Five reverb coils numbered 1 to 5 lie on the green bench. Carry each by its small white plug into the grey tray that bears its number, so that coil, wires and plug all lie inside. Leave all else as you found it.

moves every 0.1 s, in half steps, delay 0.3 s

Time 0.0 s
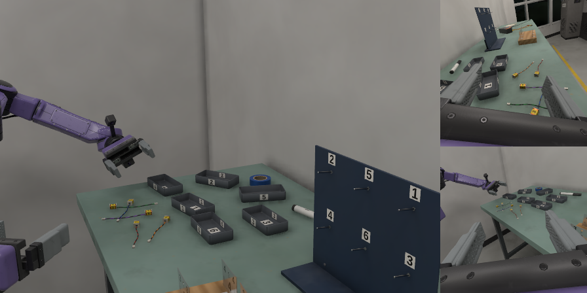C515 R433573424524507597597497477094e344533363 L445596576547507412417537458094e345554610

hold
R500498500
R500492500e500492500 Le504494502
R500482500e500482500 L500502500e506488501
R500472500e500472500 Le510482503
R500462500e500462500 Le515476504
R500456500e500456500 Le517470504
R500450500e500450500 Le519466504
R500446500e500446500 Le521464504
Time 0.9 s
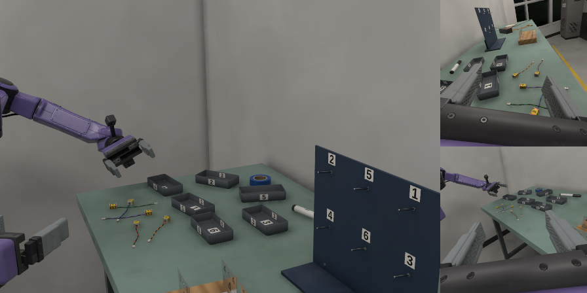C515 R433569424524507597597497477094e344529363 L445596576547507412417537458094e346552610

R500446500e500444500 Le523464504
R500448500e500446500 Le523464504
R500452500e500452500 L500500500e521468504
R500458500e500458500 Le516472502
R500466500e500466500 L500498500e512478501
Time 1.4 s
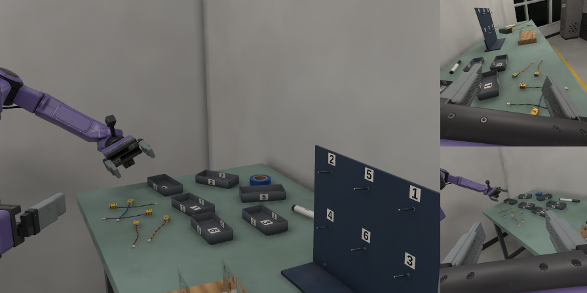C515 R433558424524507597597497477094e344519363 L445596576547507412417537458094e350545611

R498476500e500476500 Le508484501
hold
hold
hold
hold
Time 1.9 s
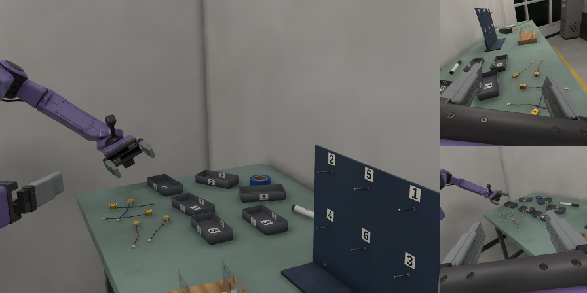C515 R433553424524507597597497477094e344513363 L445596576547507412417537458094e353541612

hold
L506496499500498498500
L520490498500494496500
L540480496499486492500e508500501
L562470495499478488500e514494502
L582460493498470484500e516494502
L600454493500462482500e518498502
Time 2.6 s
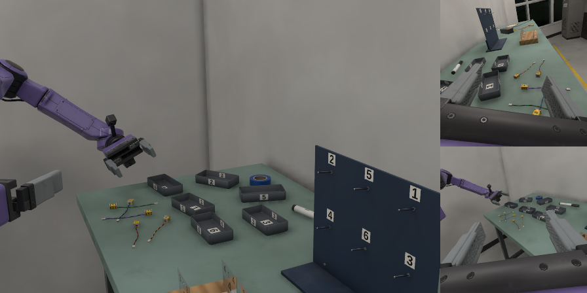C515 R433553424524507597597497477094e344513363 L447594576550506413419538456094e353541612

L612450494502456484500e520500502
L620450493505452487500e528494503
L622456491507450493500e528494503
L617466488510450501500e532496503
L606480479513452511500e532496503
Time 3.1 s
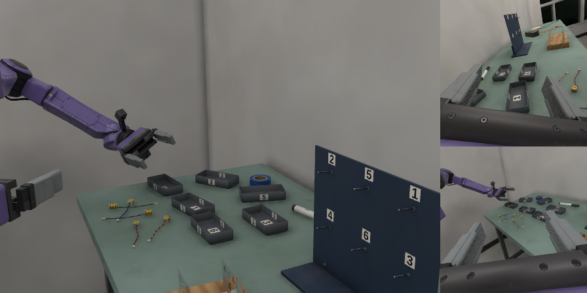C515 R433553424524507597597497477094e344512363 L465586575569500428436546439094e357541612

L589496468518456522500e532496501
L567516451522466534500e534496500
L543530431525478544500e534494500
L515544412528494551500
L485552393528508555500e536494496
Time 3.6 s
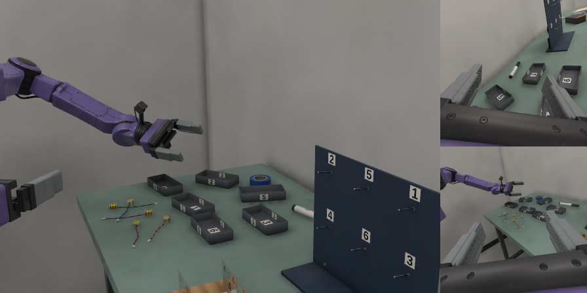C515 R433553424524507597597497477094e344513363 L487583569588513454454549426094e364540612

L455554380528522559500e538500496
L428550371526534560500e534504496
L405542367524544558500
L388532371520552554500
L381522382515556549500
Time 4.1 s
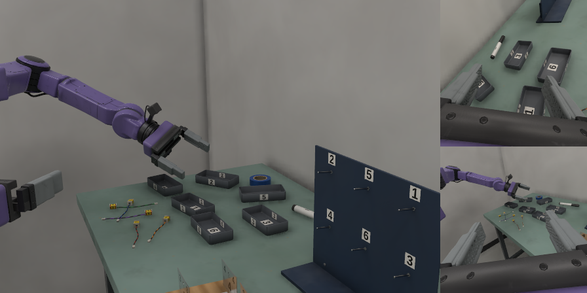C515 R433553424524507597597497477094e344513363 L484591551575548455435542437094e371539612

L380512396511556543500
L386504414508552535500
L400498430505544530500
L420496448504536522500
L444494466502526516500
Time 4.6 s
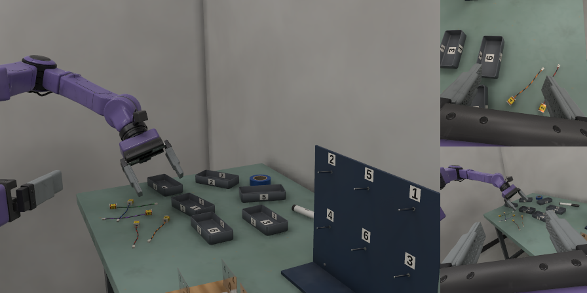C515 R433553424524507597597497477094e344513363 L460596528534573441406521471094e376538611

L468496481
hold
hold
hold
hold
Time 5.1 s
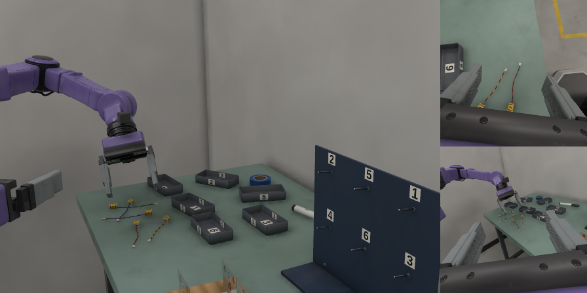C515 R433553424524507597597497477094e344513363 L451595522520576438402513485094e378538611

L505502471507502505460
L510506443511502511460
L511520418518504514460
L513536414520504516474
R502500498 L510558426520504514500
L508574445522502514500
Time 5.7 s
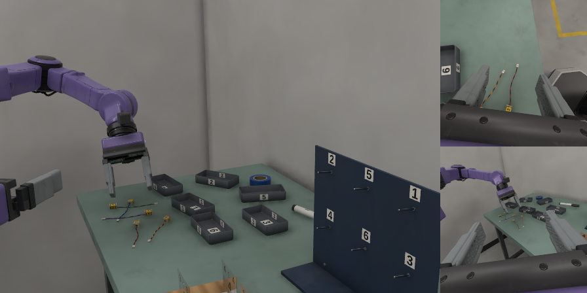C515 R432553424524507597597497477094e344513363 L451596518516578440401510487054e387538608

L505584467521502512500
L502582482521502510500
R500500500 L499560494515502506500
hold
L498512500504500502500
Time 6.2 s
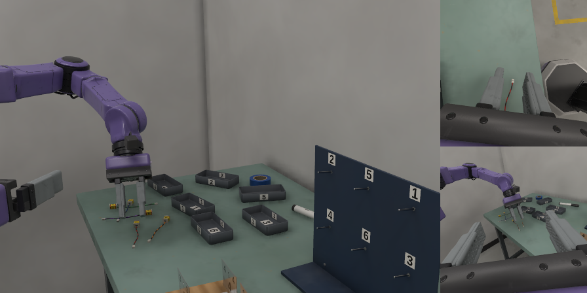C515 R433553424524507597597497477094e344513363 L453609505506588452401501490031e405540599

hold
L500500500
hold
L500504500500500500490
L496518502
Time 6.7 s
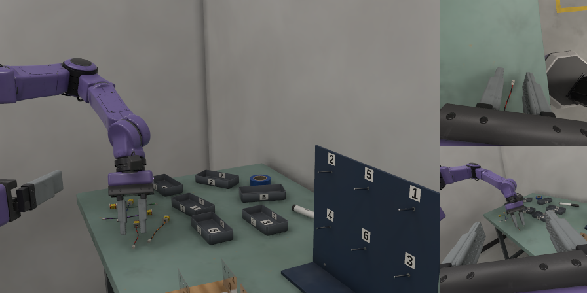C515 R433553424524507597597497477094e344513363 L453613505504590456400500490031e408540597

L492534503500500500490
L494542503
L496540502500498500500
L498532502
L498524500
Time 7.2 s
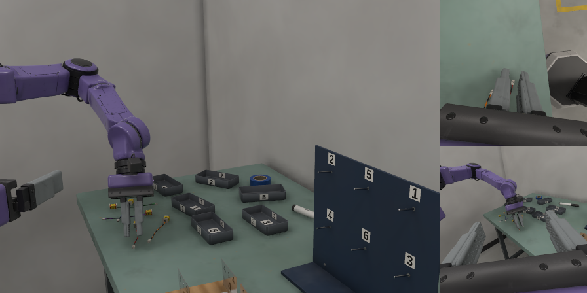C515 R433553424524507597597497477094e344513363 L453616505504590456400500490016e408541597

L500514500
L500508500
L500508500500500500484
hold
hold
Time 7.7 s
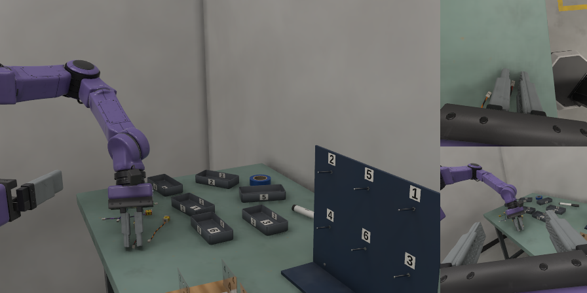C515 R432553424524507597597497477094e344513363 L452621505505590456401500489016e409542596

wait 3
L500498504
L501486512
L500468522500496500500
L498448534498490500500
L495430549498480500500
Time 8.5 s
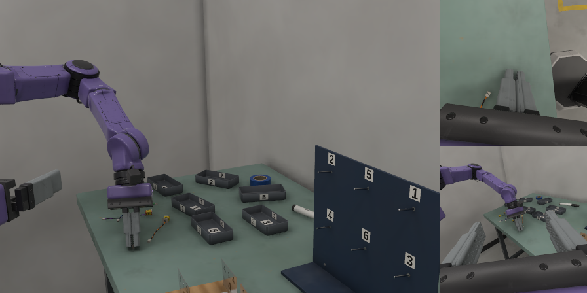C515 R433553424524507597597497477094e344513363 L452621506505590456401500489005e408542597

L494418559498472500500
L497410567498464500500
L497408569498458500500
L501404566498452500500e414492539
L505404564498450500500e421492531
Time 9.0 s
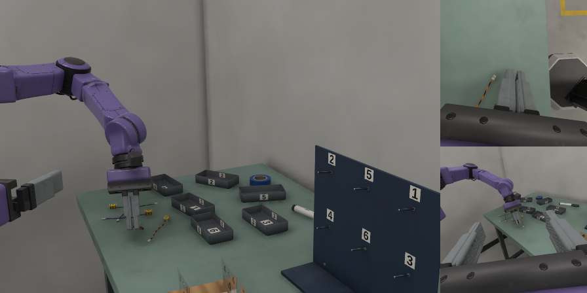C515 R433553424523507597597497477094e344513363 L452608515511589456403500477005e397539604

L515408561498448498500e436492523
L527420562498448498500
L541436566498448498500
L552450571498448498500
L563468582498448498500
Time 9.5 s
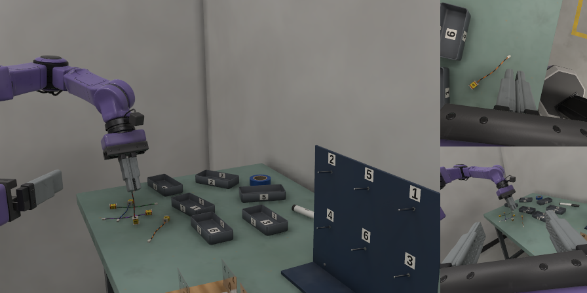C515 R433553424523507597597497477094e344513363 L453592526524588459414500450005e382538610

L572482589498448498500
L576494594498448498500
L579500596500448496500
L579502596500448496500
L579502596500448496500
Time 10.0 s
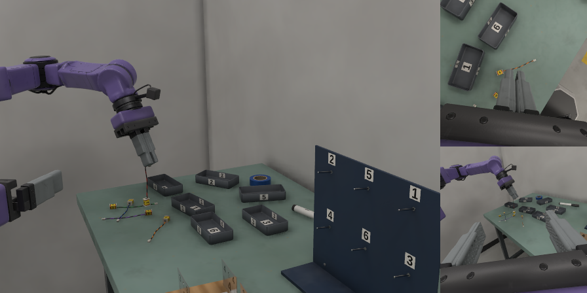C515 R433553424524507597597497477094e344513363 L465584542538587470438499421005e378538611

L577502596500448496500
L577504598500448496500
L577504598500448496500
L577502598502448496500
L577502598502448496500
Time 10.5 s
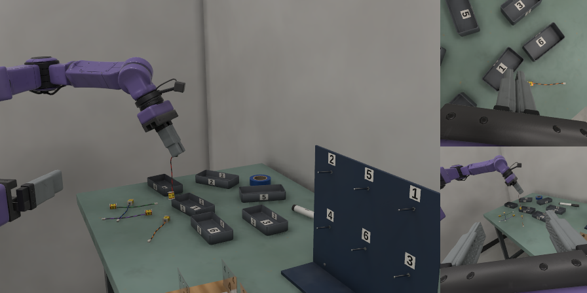C515 R433553424524507597597497477094e344513363 L479584559547586482466499406005e381539610

L577502596502448496500
L577502596502448496500
L575502597502448496500
L575502597502448496500
L572502595502448496500
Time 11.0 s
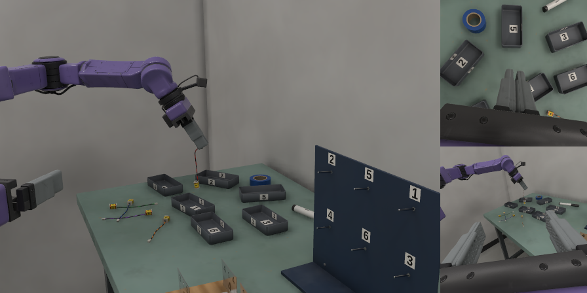C515 R433553424524507597597497477094e344513363 L494585578552585499499500400005e388538608

L568502587502454496500
L558502576502460496500
L547500559504468498500
L533500545502476498500
L521500526502484498500
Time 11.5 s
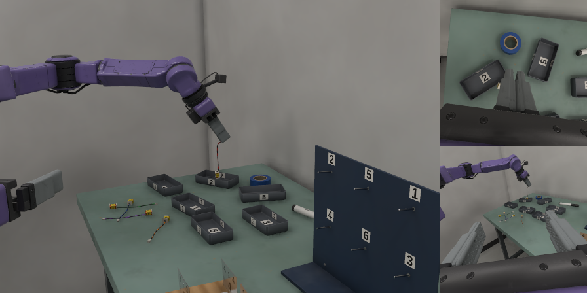C515 R433553424524507597597497476094e344513363 L508586596551585517532499405005e399537603

hold
hold
hold
hold
hold
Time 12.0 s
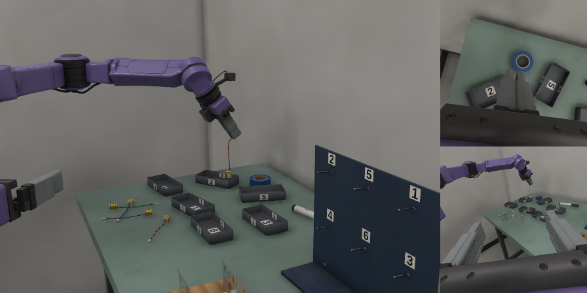C515 R433553424524507597597497477094e344513363 L513586603549584524545500411005e403537600

hold
hold
hold
hold
L496516500
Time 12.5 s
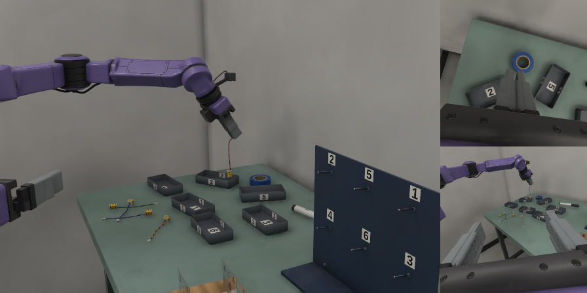C515 R433553424524507597597497477094e344513363 L513586603549583525545500411005e403537600

L492534503
L483546508
L474544519
L458534541
L444526564
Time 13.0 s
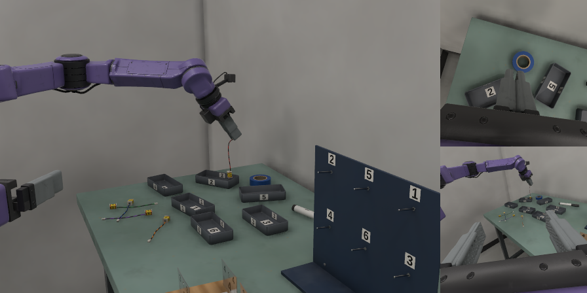C515 R433553424524507597597497477094e344513363 L513589603549583525545500411005e403537601

L434530583
L431540586
L432558560e440500526
L434574523e452498521
L448580485e469496513
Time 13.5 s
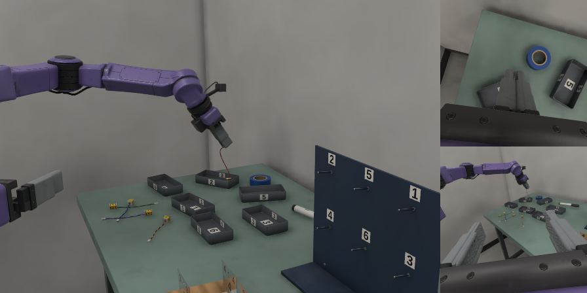C515 R433553424524507597597497477094e344513363 L504595613549583525545500411005e393539606

L464578462
L484572461
L495566472
L503558488
L502548496
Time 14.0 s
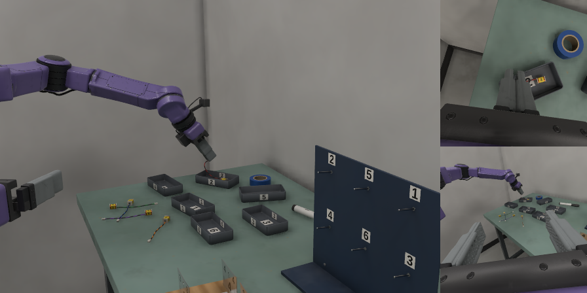C515 R433553424524507597597497477094e344513363 L494609615549583525545500411005e387538608

L502530498
hold
hold
L498502500
hold
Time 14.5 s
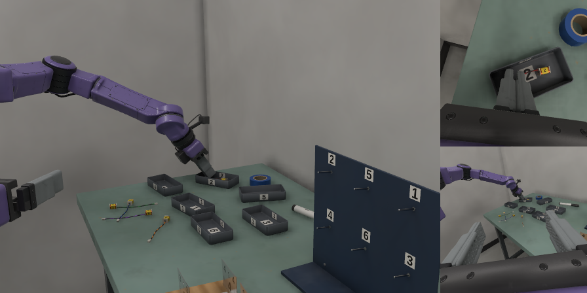C515 R433553424524507597597497477094e344513363 L494619613549584525545500411005e390539607

hold
L500500500500500500510
hold
hold
hold
hold
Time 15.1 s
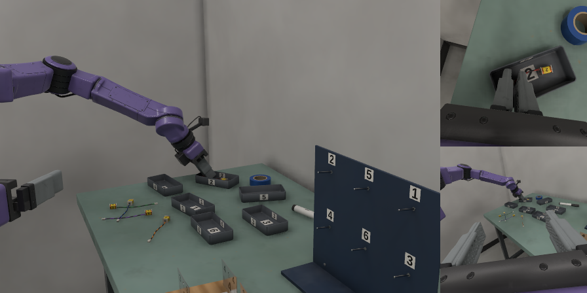C515 R433553424524507597597497477094e344513363 L494619613549584525545500411015e390539607

hold
hold
L500468500
L495438494500498500500
L479420474500488502500
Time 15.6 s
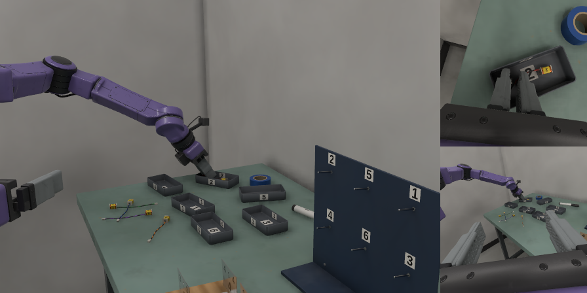C515 R433553424524507597597497477094e344513363 L494619613549584525545500411015e390539607

L456426450498476504517
L436452424497466506500
L422476408497460506500
L415494398497458506500
L410500393497458506500
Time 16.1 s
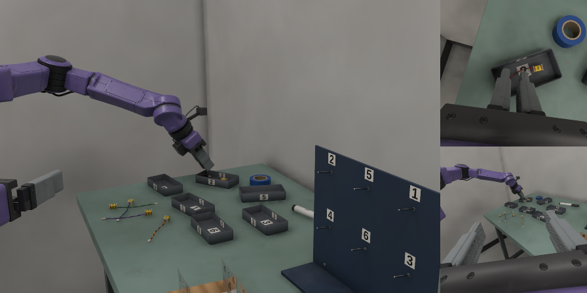C515 R433553424523507597597497477094e344513363 L490609609547584527551500414031e385538609

L408502393494458505500
L406504391494458505500
L408504391494458505500
L408504389495458507500
L408506389495458507500
